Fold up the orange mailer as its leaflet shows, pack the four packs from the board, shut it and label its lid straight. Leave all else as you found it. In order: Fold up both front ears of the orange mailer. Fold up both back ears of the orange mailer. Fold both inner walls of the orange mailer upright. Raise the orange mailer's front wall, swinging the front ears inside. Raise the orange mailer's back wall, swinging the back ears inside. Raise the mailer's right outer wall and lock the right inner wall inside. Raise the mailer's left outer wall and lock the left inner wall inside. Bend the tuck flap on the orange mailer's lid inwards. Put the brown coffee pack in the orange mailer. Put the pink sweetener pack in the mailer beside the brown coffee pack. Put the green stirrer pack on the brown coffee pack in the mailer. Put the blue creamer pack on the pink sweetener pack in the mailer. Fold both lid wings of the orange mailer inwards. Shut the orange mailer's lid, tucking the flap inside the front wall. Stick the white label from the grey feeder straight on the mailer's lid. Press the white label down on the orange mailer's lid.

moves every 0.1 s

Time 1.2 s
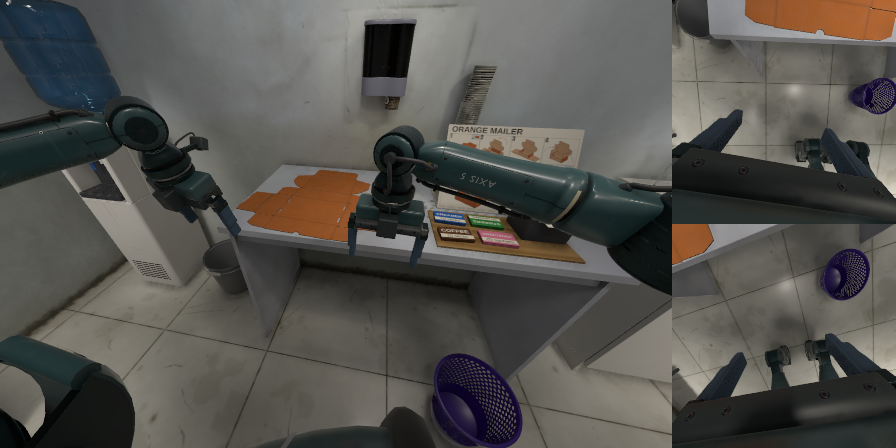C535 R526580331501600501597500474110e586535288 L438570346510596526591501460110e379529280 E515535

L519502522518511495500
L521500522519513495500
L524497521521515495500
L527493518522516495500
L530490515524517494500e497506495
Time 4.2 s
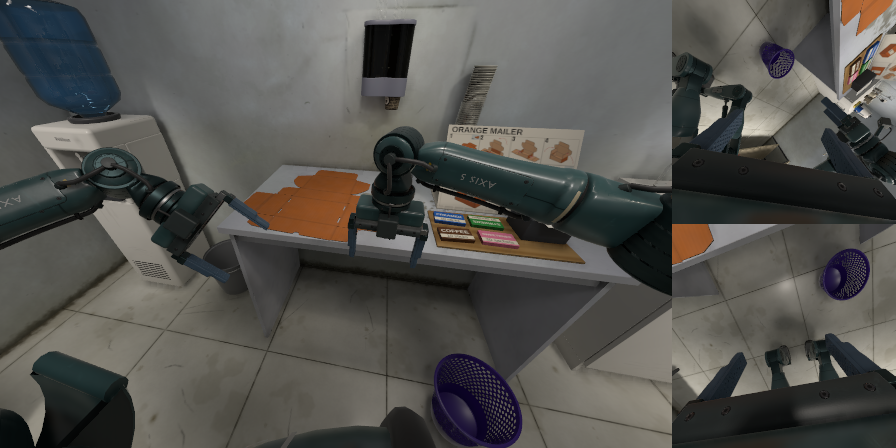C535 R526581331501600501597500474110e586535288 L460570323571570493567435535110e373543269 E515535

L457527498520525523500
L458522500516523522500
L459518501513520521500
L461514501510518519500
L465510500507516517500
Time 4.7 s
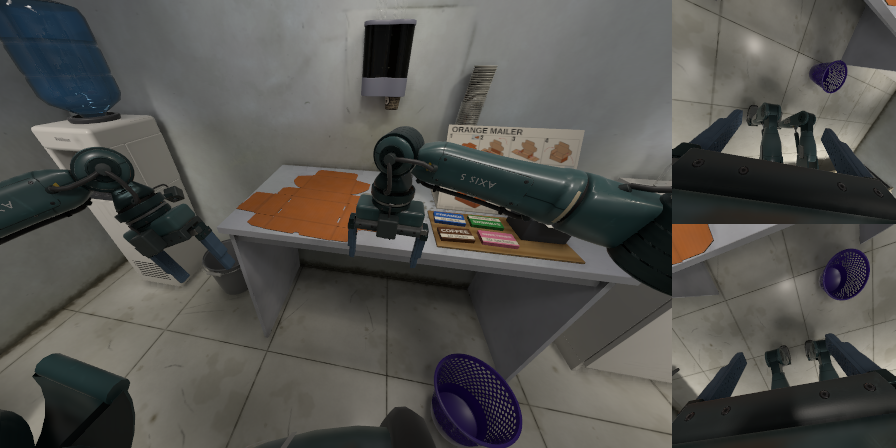C535 R526581331501600501597500474110e586535288 L440581323540591494591460490110e373544267 E515535

Re500500499 L468507501505515515500e499496498
L472504501504512513500
L476503500503510511500
L481502500502508509500
L486501500501506507500
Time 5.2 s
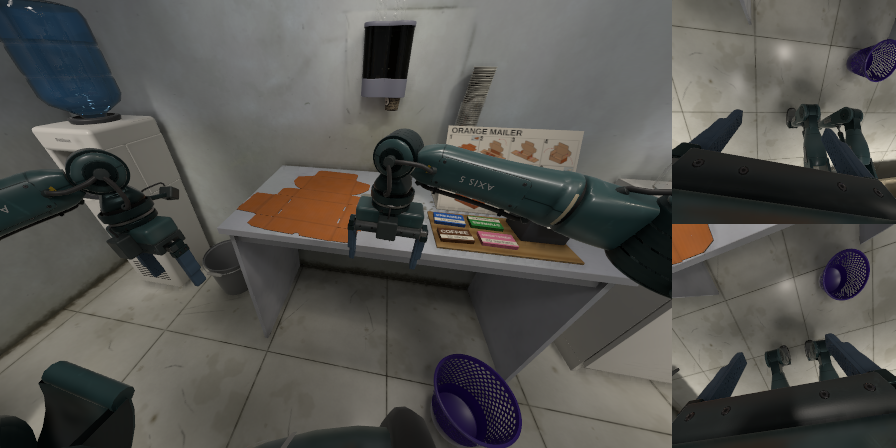C535 R526582331501600501597500474110e586535288 L424585323515599496592485465110e372544265 E515535

L490500500500503505500
L495500500500501503500
hold
hold
hold
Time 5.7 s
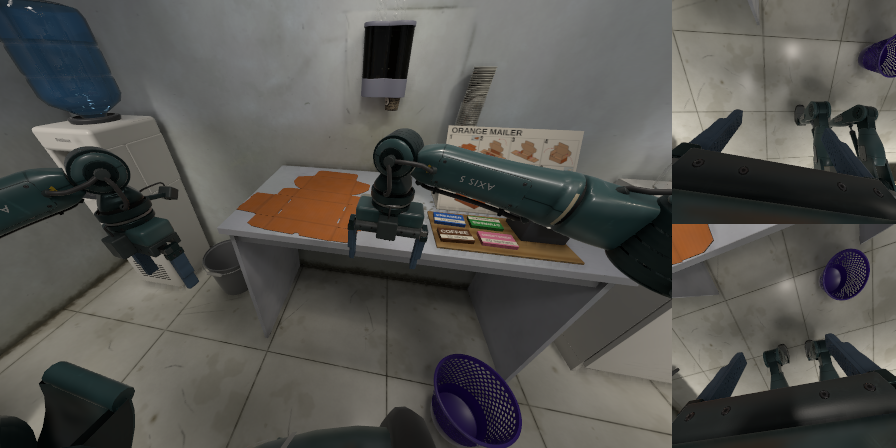C535 R526581331501600501597500474110e586535288 L421585323509599496592490462110e372544266 E515535

B504502501
L500500500 B511505502
B521510504
B531514506
B539519508
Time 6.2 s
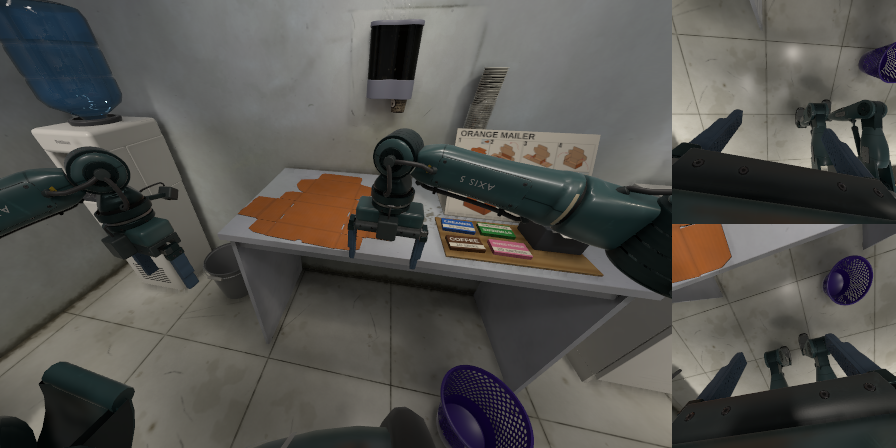C535 R526581331501600501597500474110e587535286 L421585323510599496592490462110e373544264 E515535

B546522509
B552525510
B557527512
B561530513
B563531513
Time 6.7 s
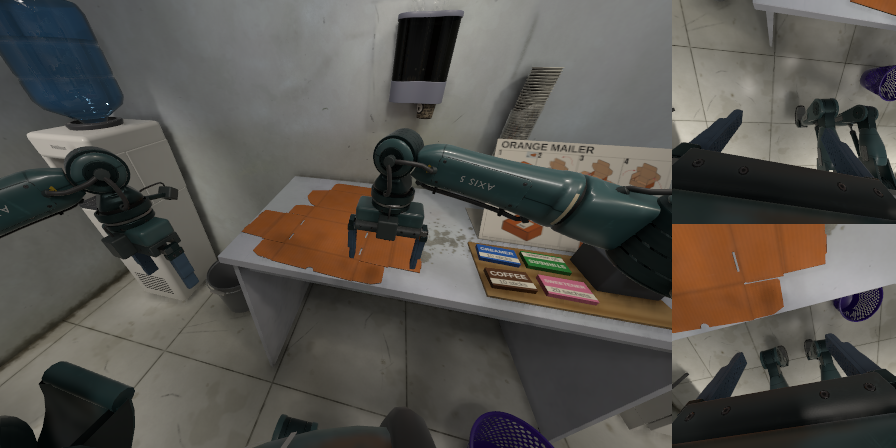C535 R526581331501600501597500474110e587535284 L421585323510599496592490462110e373544263 E515535

B564531512
B562529512
B560528512
B555526512
B551525510
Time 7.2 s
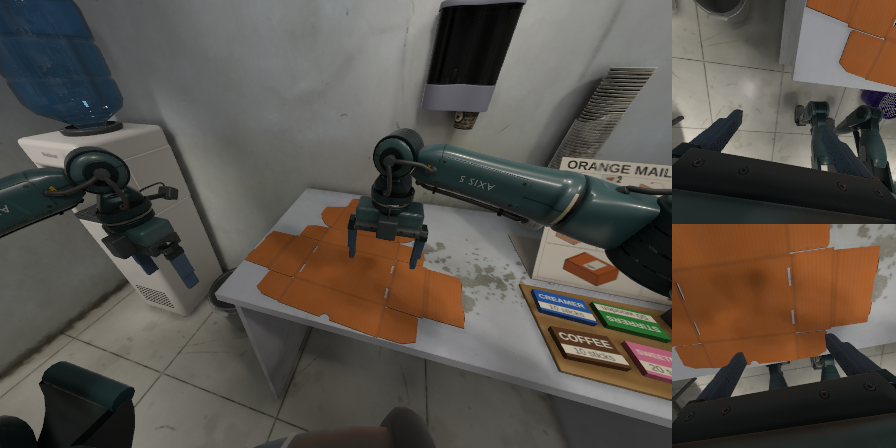C535 R526582331501600501597500474110e587535285 L421585323510599496592490462110e373544263 E515535

B544521509
B536517507
B527513506
B518509504
B509504502
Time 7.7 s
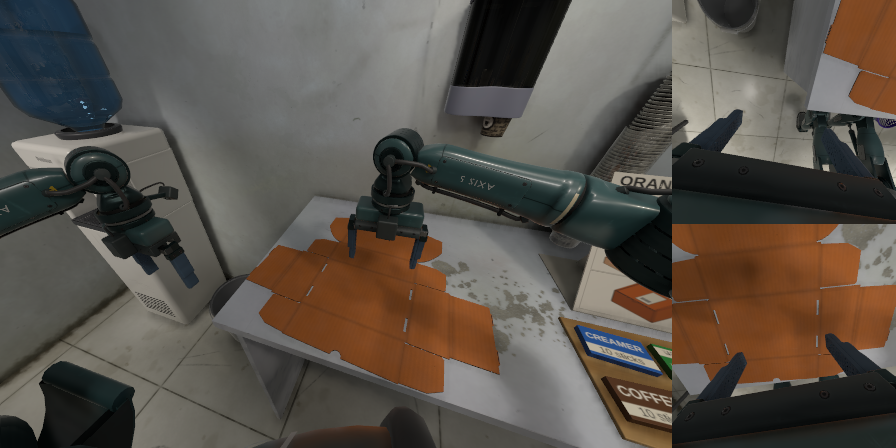C535 R526582331501600500597499474110e587535287 L421585323510599496592489462110e373543265 E515535

hold
hold
hold
hold
hold
R510498484501502502460 L518497501500500500460
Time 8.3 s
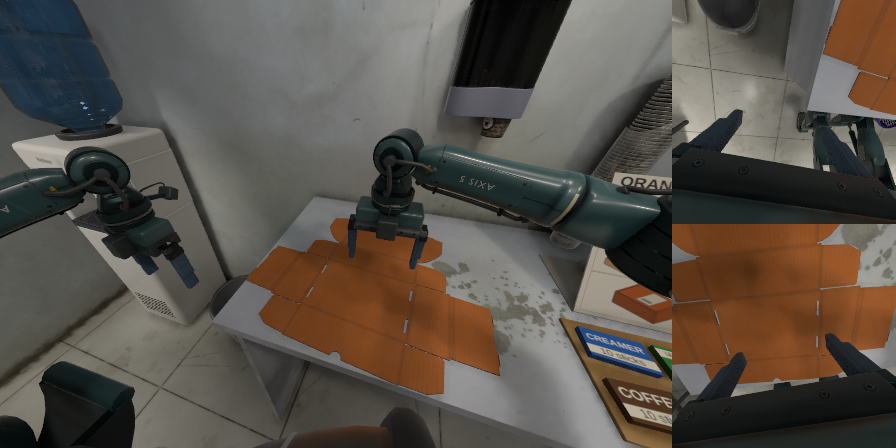C535 R526581331501600501597500474110e586535288 L421585323510599496592490462110e372544266 E515535

R519498467501504503460 L537496502500500500460
R526507458501505504460 L549502503500500500460
R525517458500504503460 L548513503500500500460
R524524458500503503460 L547521502500500500460
R523527458500503503461 L547524502500500500460
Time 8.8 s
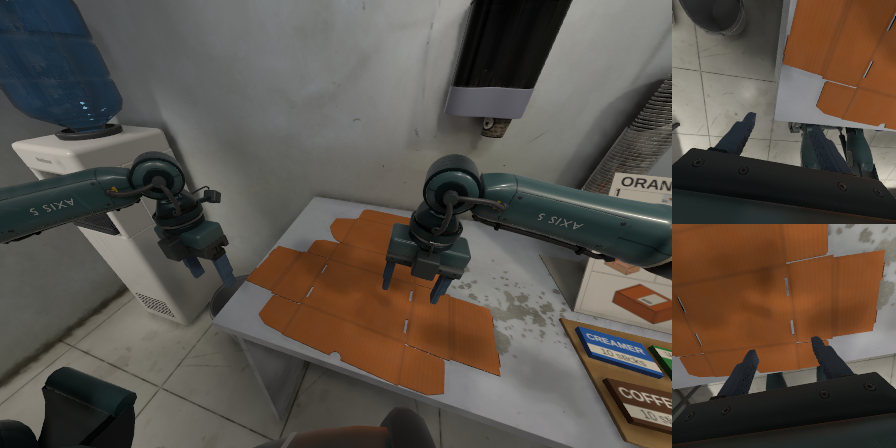C535 R537587312495600503595506468070e606540277 L444589324509599496592490462071e379538281 E515535

R523530460500504502500 L545527502e521492535
R521532463500504502500 L542529502
R518537467500503502500 L538533502
R514539473500502502500 L532536501
R508533484 L518531501
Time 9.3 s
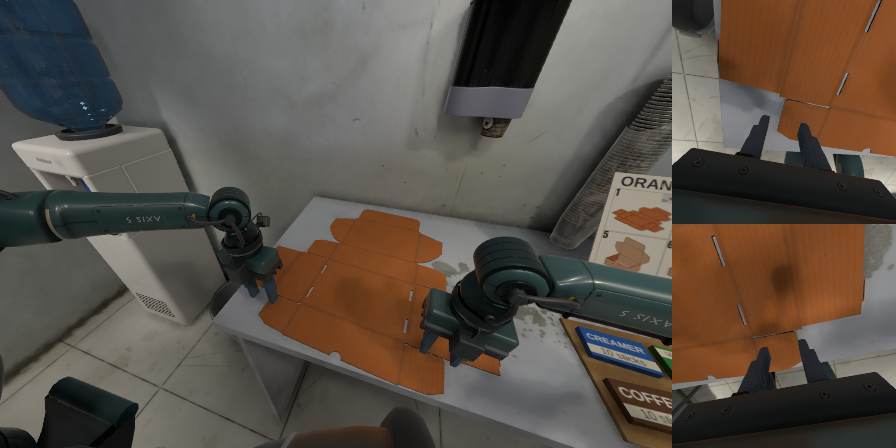C535 R546602295491600504592510463040e620550261 L463603325509599495592490462040e391537299 E515535

R503522494500501501500 L506522501
R500511499 L500512500
hold
hold
R497503502 L502504501499501499500
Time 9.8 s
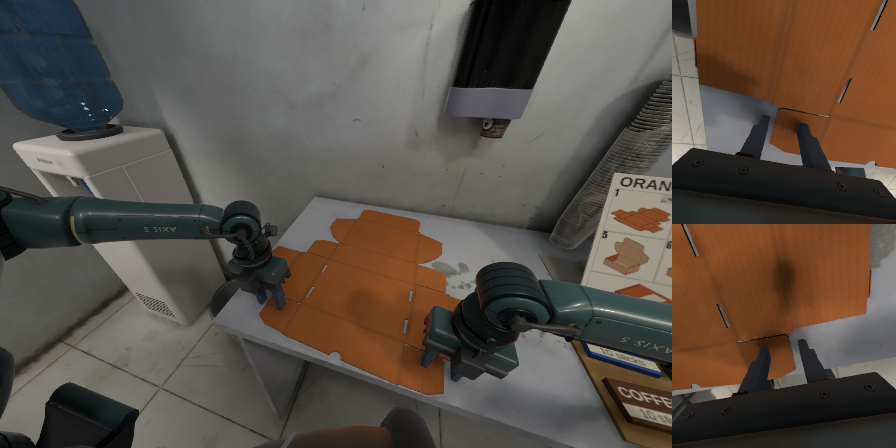C535 R548610292491599505592511462039e621553260 L467609326509600497592490462040e393538301 E515535

R493501503499501500500 L504501501
R490500504 L507500500500501499500
R489500505 L508500499500501499500
L506500498
R496499502
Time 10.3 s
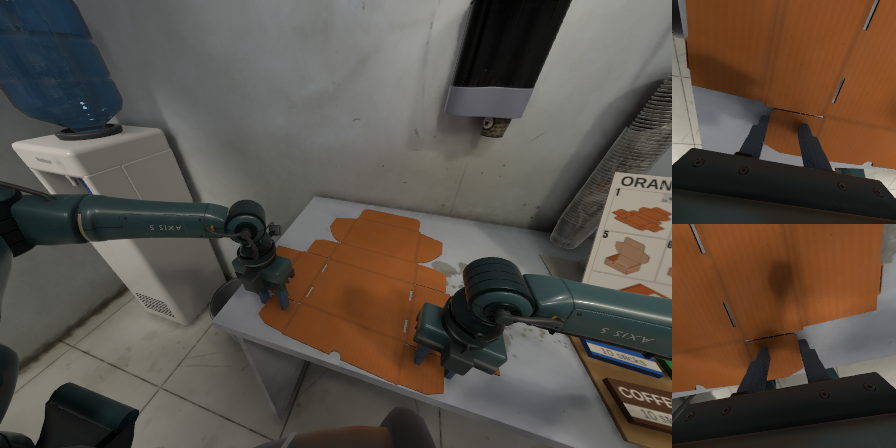C535 R545610293492600504592509461041e619553263 L469609325508600496592491462042e394538303 E515535

R496496502 L504496498
R496493502 L504493498
R496491502 L504491498
R495490502 L504491498
R495490503 L505491498
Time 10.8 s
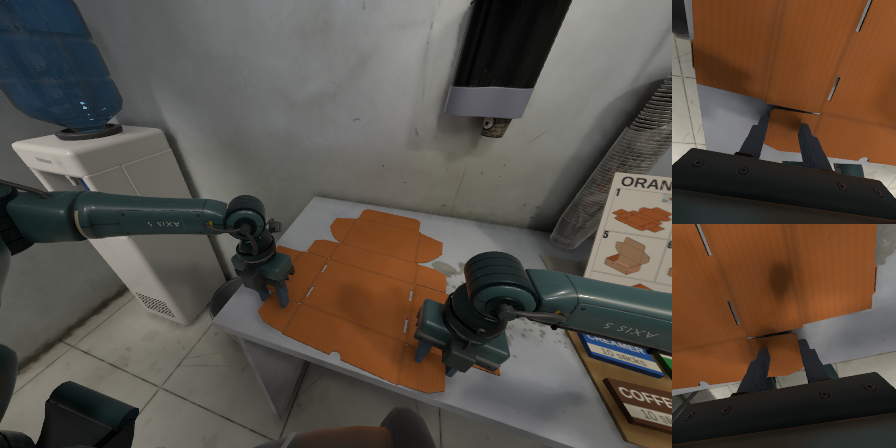C535 R545607293492600503592509461041e619552263 L469606325508600497592491462042e394537302 E515535

R494489503 L506490497
R491485504 L509485496
R486479506 L514479494e505490504
R481478508 L518478492e508487506
R478480509 L521481491
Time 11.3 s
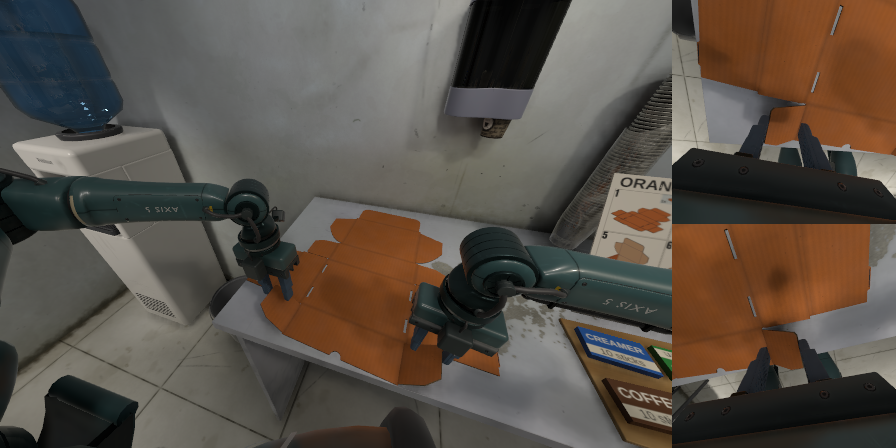C535 R541598295492600504592508461041e615548268 L473597324508600497592491462042e397533304 E515535

R476486510 L523487491
R474490511 L525490490
R473495511e478496519 L527495489
R472500511e478497518 L527500489
R474506511501500505500 L526506490498500495500
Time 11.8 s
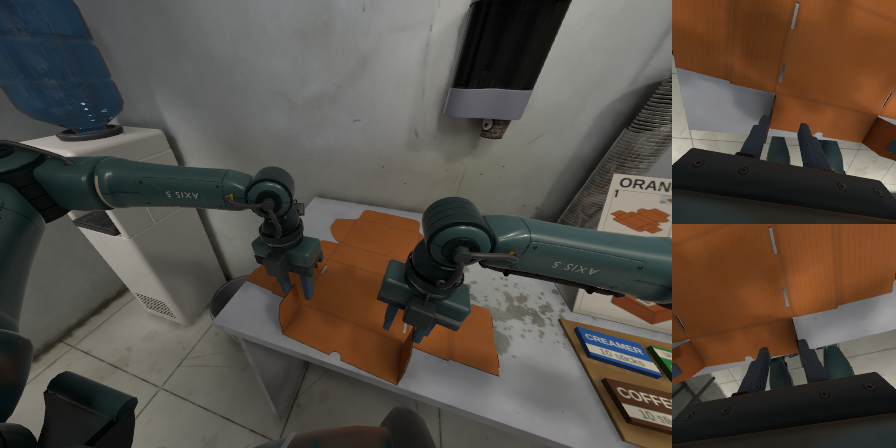C535 R529592300492600504592509461040e605544278 L485592318509600497592491461041e406529311 E515535

R476512510503500509500 L523512491496500492500
R480518509505500513500 L520518493495500488500
R485523507505500515500 L515523495494500485500
R489526505506500517500 L510525496492500483500
R491519503507500517500 L508519496493501483500
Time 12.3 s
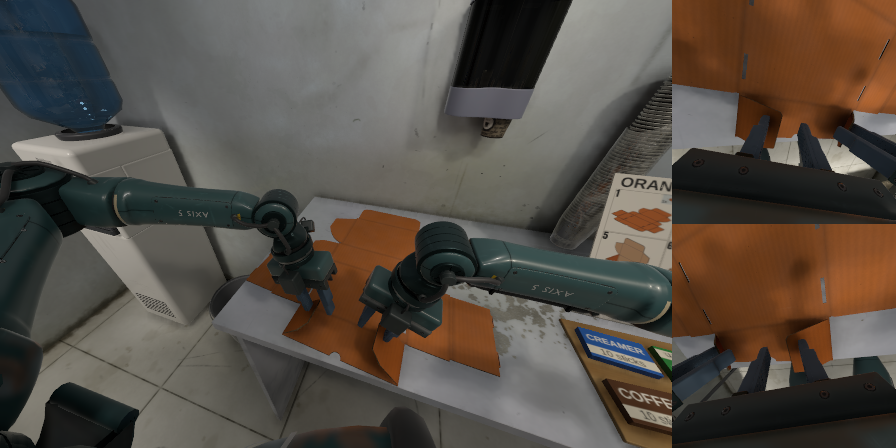C535 R519599304473596511588529462040e607554275 L494598314527596489588471463040e404537310 E515535

R494518502506500515500 L506518497494500485500
R495517502505500512500 L504517499495500487500
R497511501503500507500 L502511499
R499502501501500502500 L501503500
R500486504497500494500 L502487503502500507500
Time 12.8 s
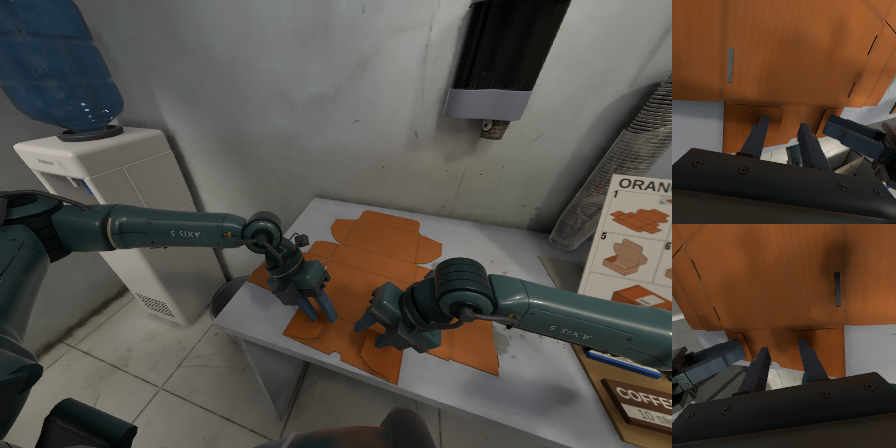C535 R517605305455587520580549466040e612562268 L496605314546587481580451466040e399544307 E515535

R504469507494500487500 L502469509505500514500e521473514
R516462509493500483500 L496462519508500517500
R530469509492500482500 L486468528508500517500
R543478511493499484500 L478478538506500515500
R549488513495499487500e512481491 L474489544505500513500
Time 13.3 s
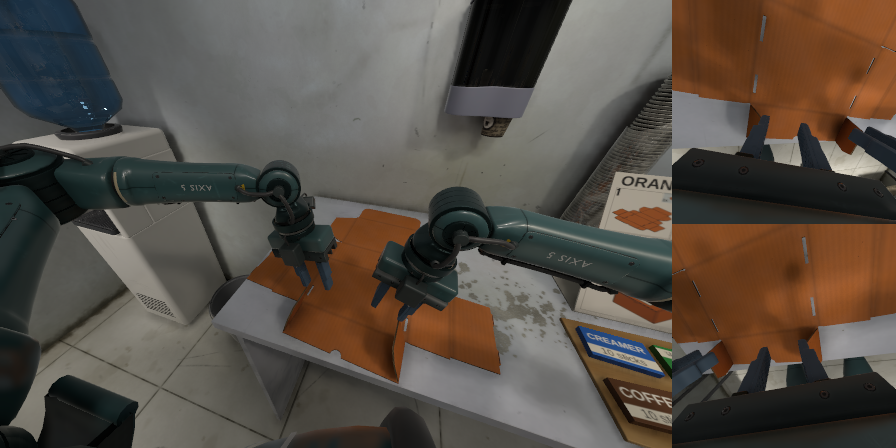C535 R528590309480598509590522462040e608546275 L492589324521597491590477462040e407531311 E515535

R551498520496500490500e513488489 L477499550504500511500
R548507527497500493500e510494491 L485507553503500508500
R543514534498500496500e506503494 L493515554
R539517537 L498518554
R537519539 L500519554
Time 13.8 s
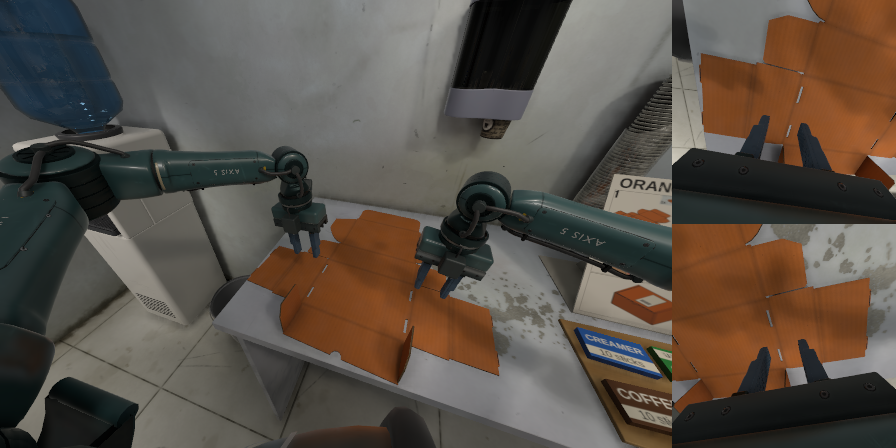C535 R552595324490599503592510461040e612546271 L485594352510599495592489461040e415532316 E515535

R537521538 L501522553
R531527533 L502527546502500500500
R524533525 L501533536
R513531515 L500532521
R504522506 L500523507
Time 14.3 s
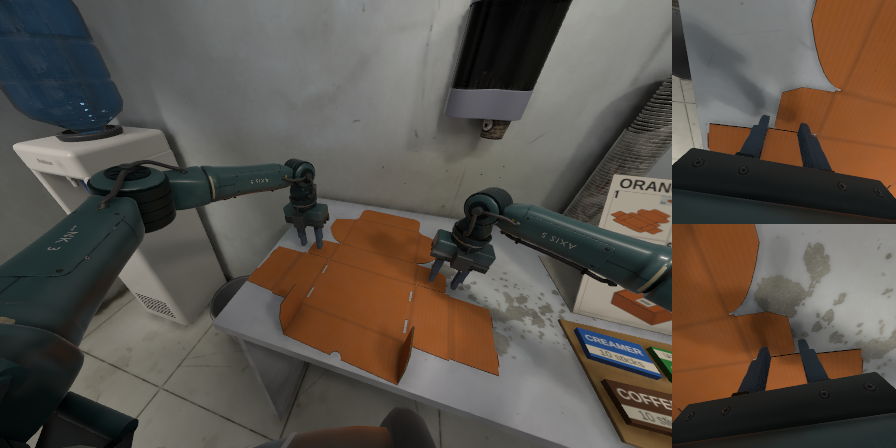C535 R567609338490599503592510461040e611552272 L486608372510599495592489462040e429541321 E515535

R500511501 L500513501
hold
R499504499
hold
R499504500 L502503500
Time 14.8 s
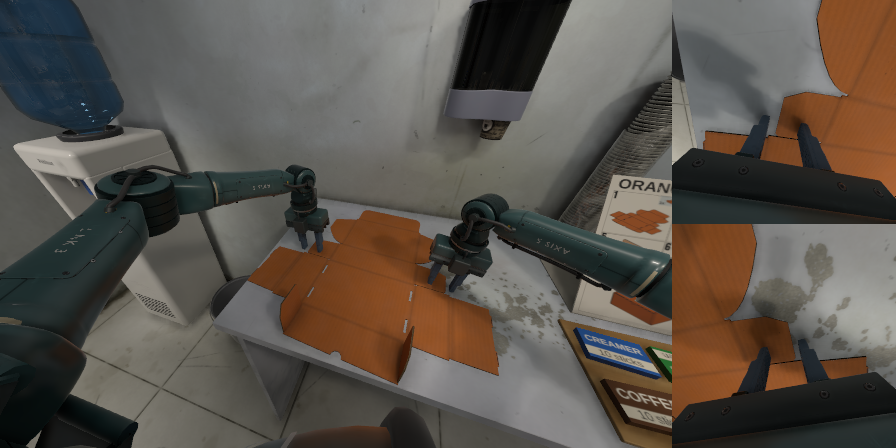C535 R567611339491600504592510462040e610553273 L486610373510599497592490461040e429542321 E515535

R498502501 L505502500
R496501504 L509501500
R493500505 L511500498
R491500505501500501500 L509500497
L506500498
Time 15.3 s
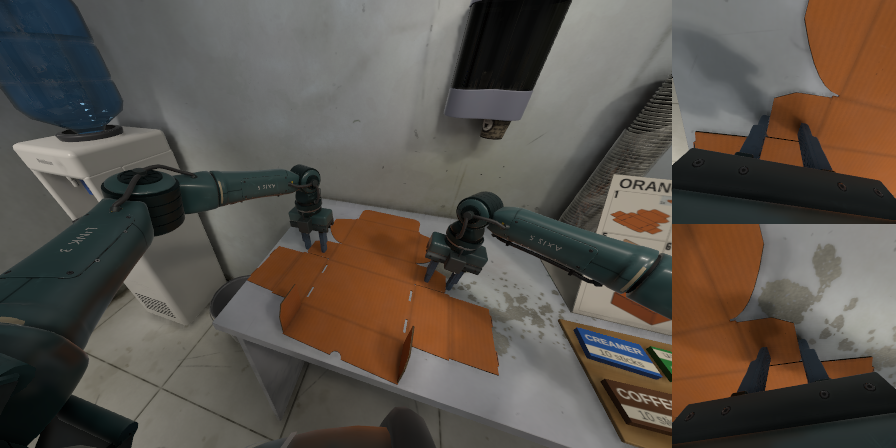C535 R565611340491600504592509461041e609553274 L489610372509600497592490462041e431542322 E515535

hold
R496497501 L504497498499501499500
R496493501 L504493498
R495491501 L505491498
R495490501 L505491498
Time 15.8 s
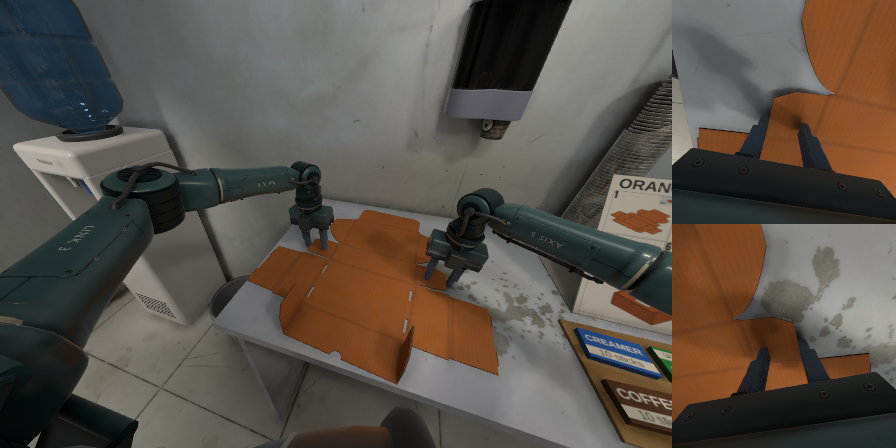C535 R565608340492600504592509461041e609552274 L489608372509600496592490461041e431541322 E515535

R494490501 L506491498
R493489502 L507490497
R490485503 L510485496
R486479505 L514480494
R481477507 L520478492
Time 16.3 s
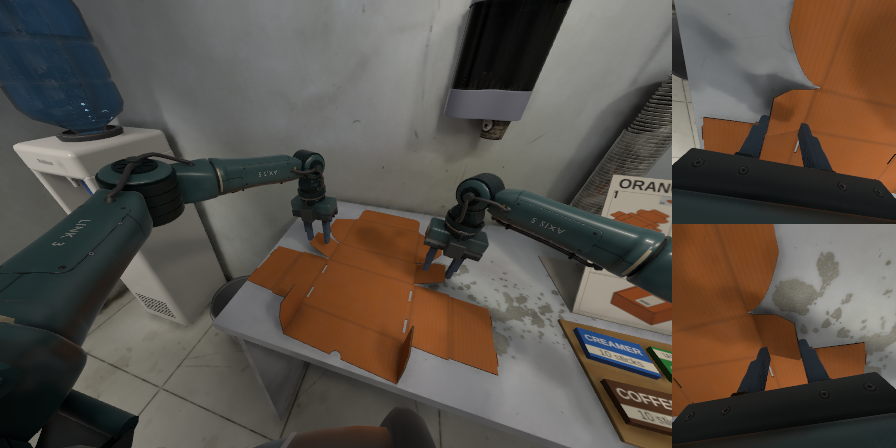C535 R562600341492600504592509461041e607549276 L492600371509600496592491461042e432538322 E515535

R477480508 L523481491
R475486509 L525486490
R473490510 L526491489
R472495511 L527496489
R472500510500500502500 L527501489
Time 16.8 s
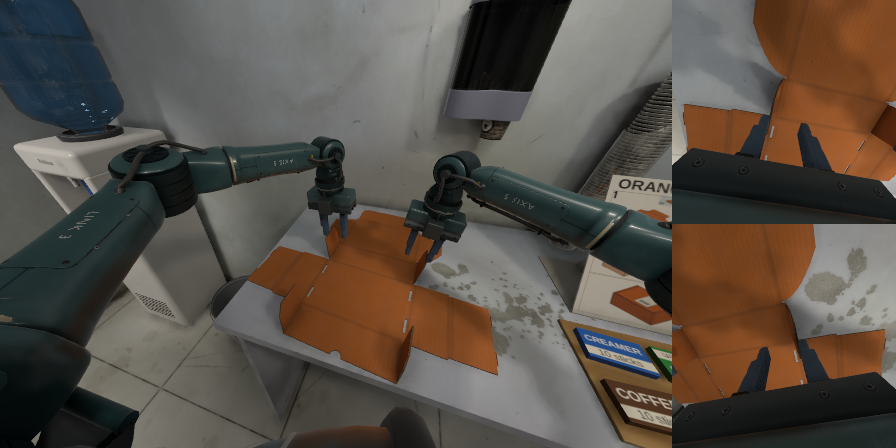C535 R550593347491600504592510461040e599545282 L504592366509600496592490461041e438534323 E515535

R474507510501500504500 L526507490498500496500
R475513509503500508500 L525513490497500492500
R479519508504500512500 L520519492495500488500
R484524506505500516500 L516524494493500485500
R490527504506500517500 L509527497492500483500
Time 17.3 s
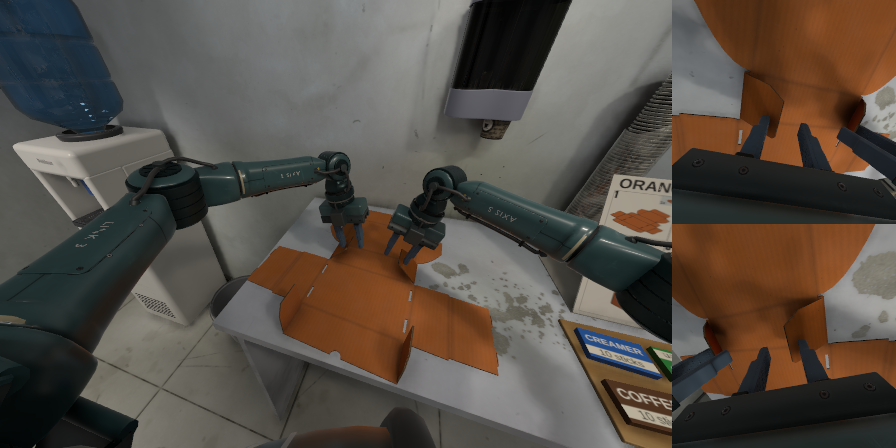C535 R540599351473596511588529463040e596550283 L515599361527596488588471463040e440540323 E515535

R491518503507500517500 L509519496493500483500
R493517502506501515500 L506518497494500485500
R495518502505501512500 L505519498495500488500
R497512502503500507500 L503512499497500492500
R499502500501500502500 L501503498500500498500
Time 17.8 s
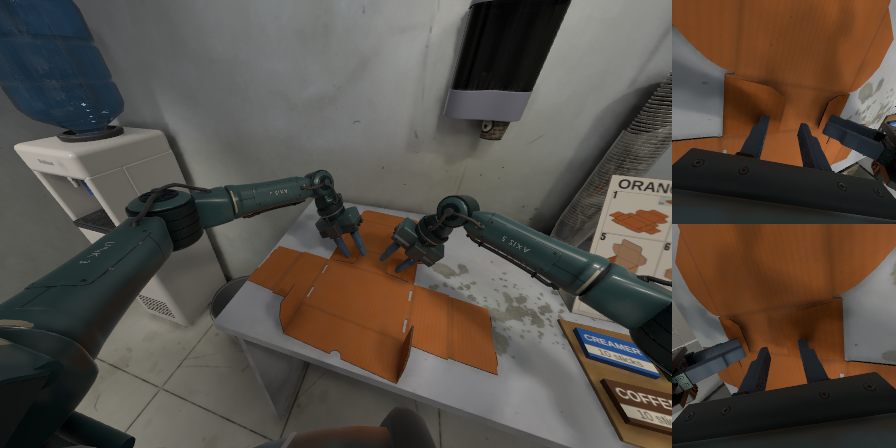C535 R537606352455587520580549466040e602561278 L517605361546587481580450466040e435551322 E515535

R497487497497500494500 L500488496502500507500e501482501
R498469491494500487500 L496470493505500514500
R505461481493499483500 L484461491507500517500
R514468472493500482500 L470468490507500517500
R523480463493500484500 L456480491506500515500
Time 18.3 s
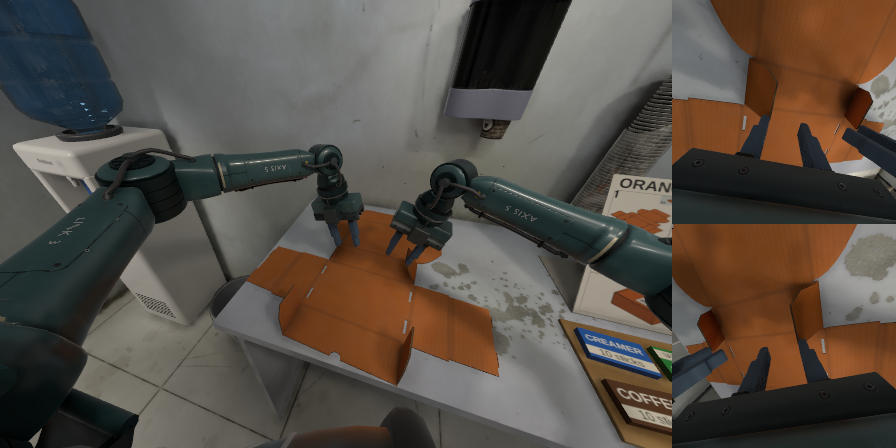C535 R540592343477597511589525462040e600549281 L508591356523597491589475462040e433537322 E515535

R530489456494500487500 L448488491505500513500
R537499456495500490500 L444499494503500510500
R540507459496500493500 L444506498502500507500
R542514463497500496500 L444514503501500504500e464502485
R543518465 L445517505
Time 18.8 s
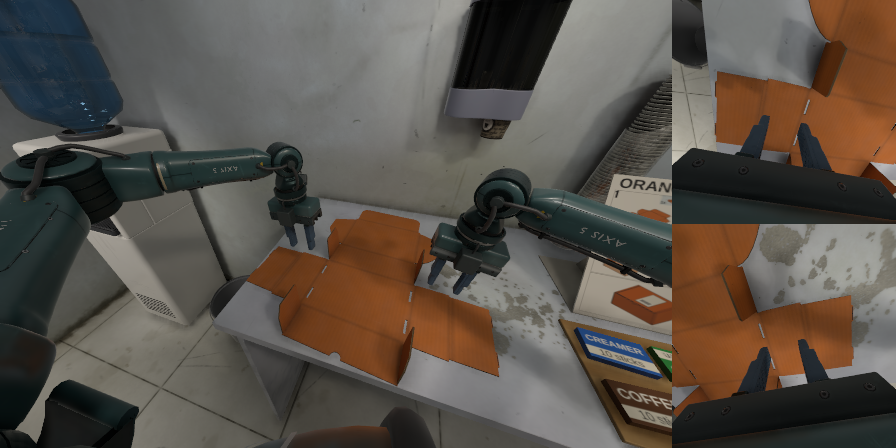C535 R559594322490599505591511461040e615546268 L479593355510599496592489461040e414533315 E515535

R543519466 L447518507
R543520467 L447521507
R536527472 L455527505
R529533478 L465533504
R516530488e508507481 L481530503
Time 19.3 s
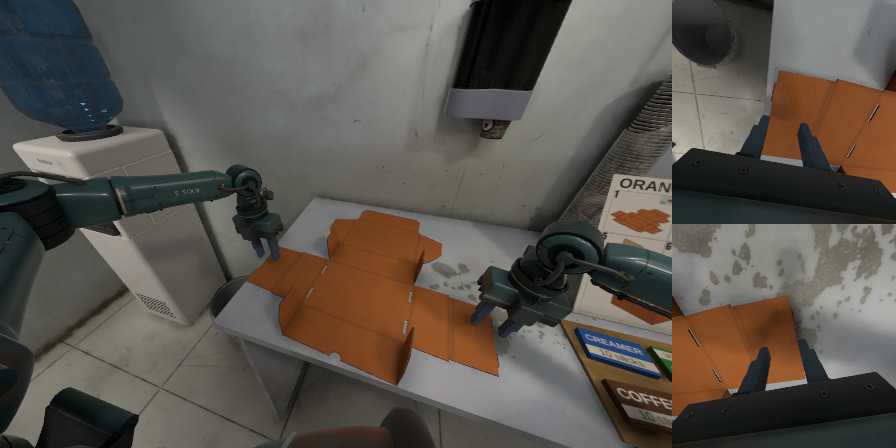C535 R578607307490599504591511461040e629551247 L457607358510599496592489461040e400539307 E515535

R506523495e502503494 L492523501
R500511500 L499511500
R500504500
R500504500500500500500
hold
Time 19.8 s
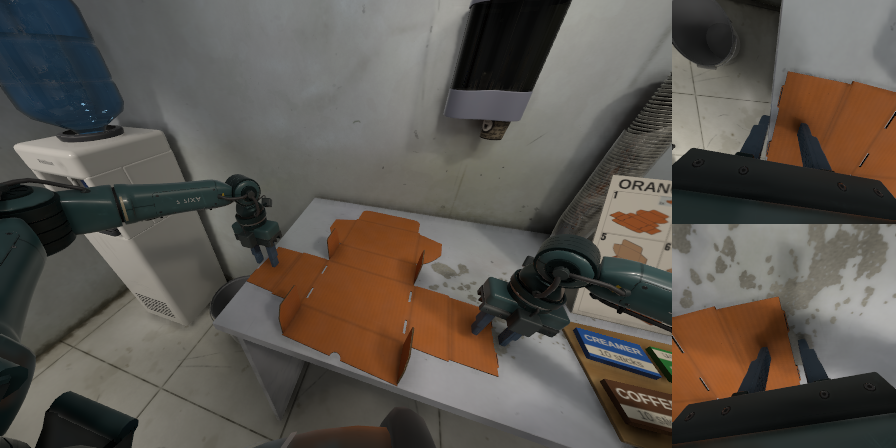C535 R579611307491599504592510461039e629552246 L456611359510599497592490461040e400541307 E515535

hold
R496502500 L502502498
R492501501 L504500497
R489500502 L507500495
R489500503 L509500495499501500500
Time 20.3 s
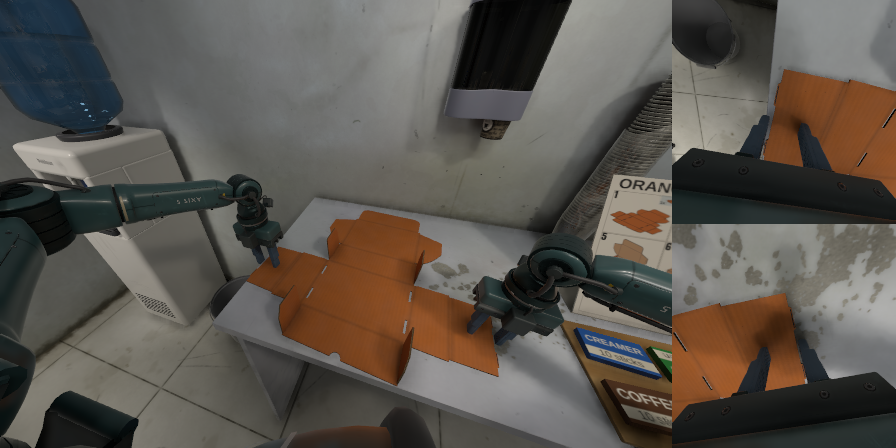C535 R576611307491600504592510461040e628552247 L457610358510599497592490461041e400541307 E515535

hold
R497499501 L504500498
R497496501 L504497498
R497492501 L505493498
R496490502 L505489499
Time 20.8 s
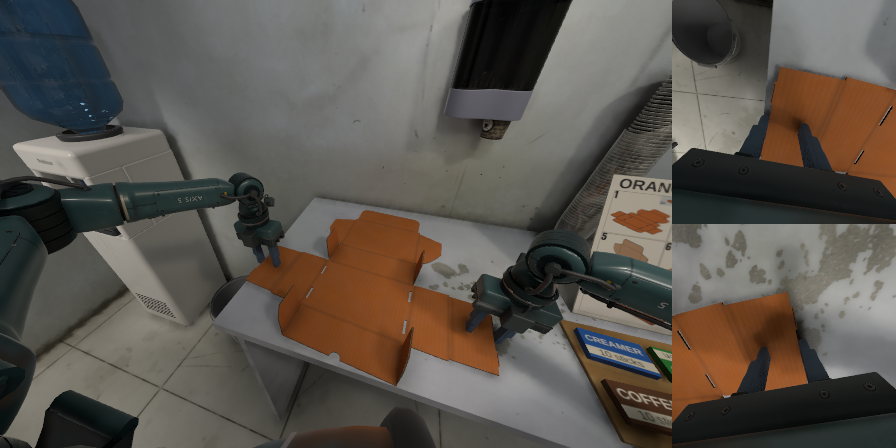C535 R575609307492600504592509461041e628551248 L458609357508600496592491461042e400541307 E515535

R496490502 L505489499
R495490502 L506490498
R494488503 L507489497
R490483504 L511483496
R486477506 L515478494
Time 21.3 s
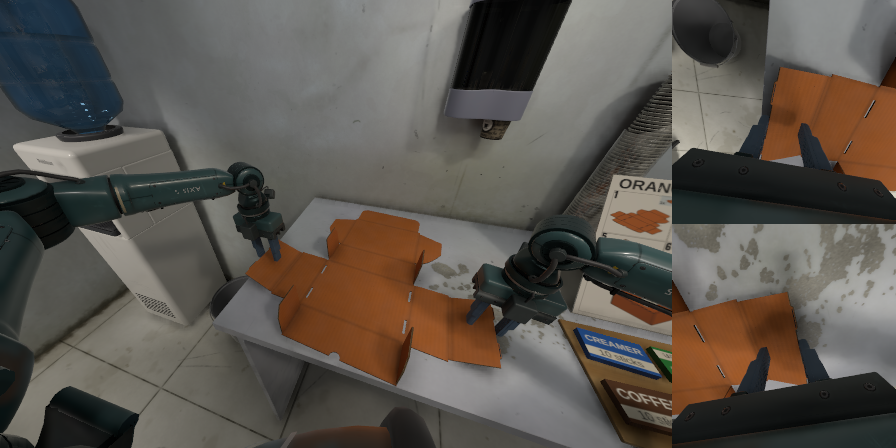C535 R574602308492600504591509460041e628549250 L459602357508600497592491461042e400539307 E515535

R481476508 L520476492e505489503
R478479510 L524479491e507489504
R475484511 L526484490e510490506
R473488511 L528489489e510493506
R472493512 L529494489e511497507
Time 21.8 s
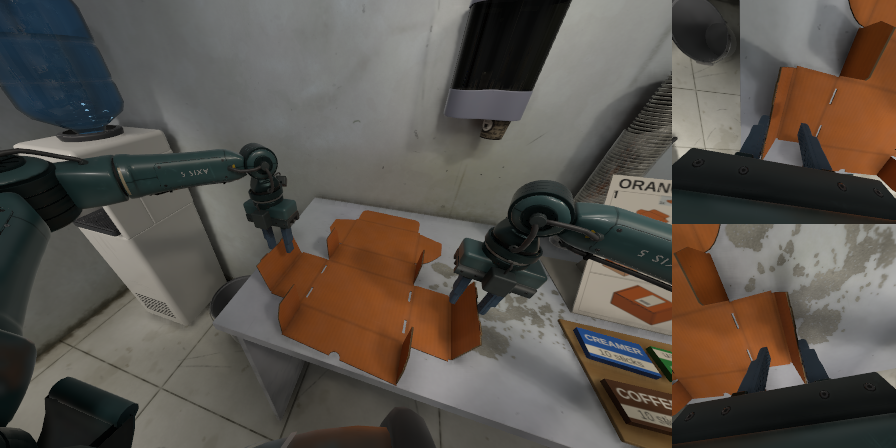C535 R563592313492600504591509461040e623546259 L470592352508600496592491461041e404533310 E515535

R471497512 L530498488499500498500e511499507
R472504512501500504500 L529504489498500496500
R473509511502500507500 L528510489497500493500
R476516510505500512500 L524516491495500488500
R479521509506500516500 L521522492493500484500
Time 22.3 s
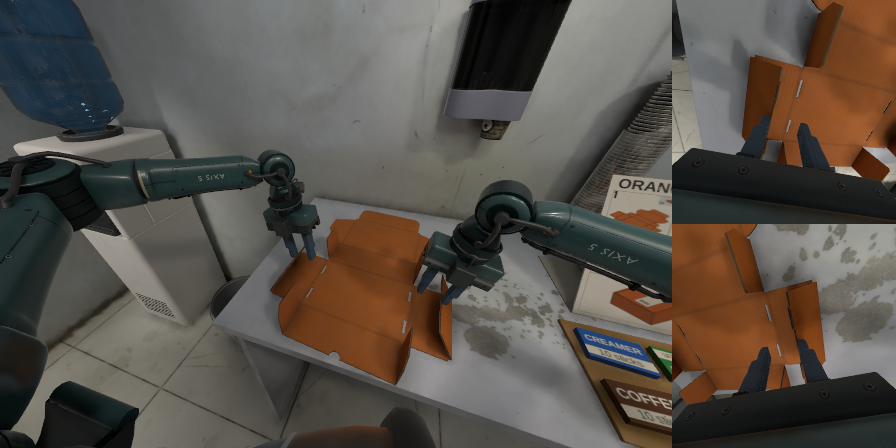C535 R549595319480597510590522462039e617548267 L484594346520598491590478462040e409535313 E515535

R486526506506500518500 L514526495492500483500
R490524505507500518500 L512523496493500482500
R492522503507500516500 L508522497494500484500
R494521503506500513500 L506521497495500487500
R497513502 L503514499497499493500
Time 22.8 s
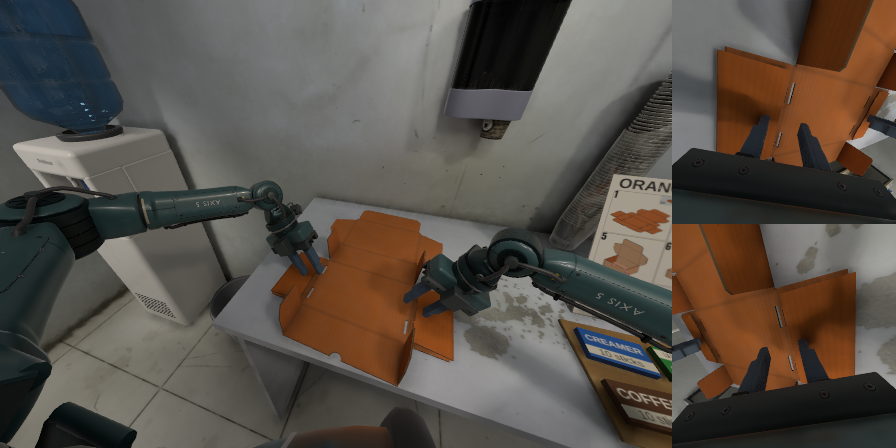C535 R545606320455587519580549466039e621560257 L489606344545587481580451466040e404546310 E515535

R499502501 L501504499499500498500
R499483501497500495500 L501488499502500506500
R498464499495500489460 L501474499505500511500
R495455492494500485500 L501468500508500513500e510474506
R492459482493500485500 L501473501509499513540e511474506
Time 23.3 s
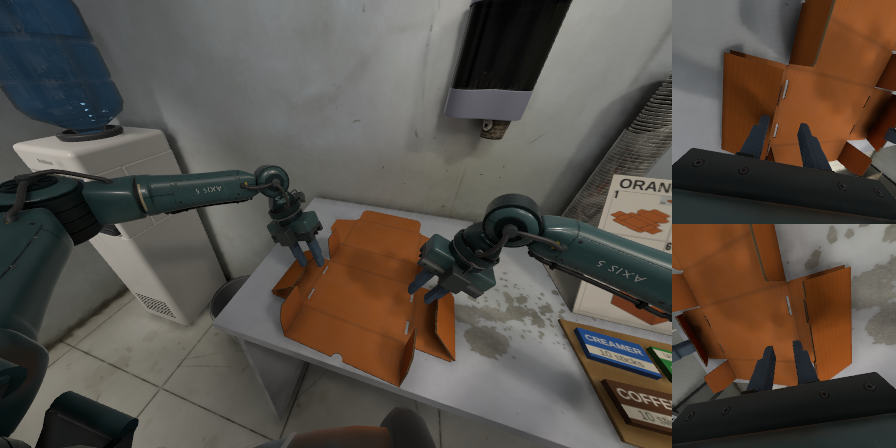C535 R543593318469594513587534463021e619553263 L489596344532594489586466463041e406540312 E515535

R487474470492500487500 L502480503510499512540
R482487460492499489500e489481515 L503484504511499512540
R479494454493499491500 L504487504511499511540
R480495453493499491500 L505492505512499510539
R480495453493499491500 L504504504511499509500
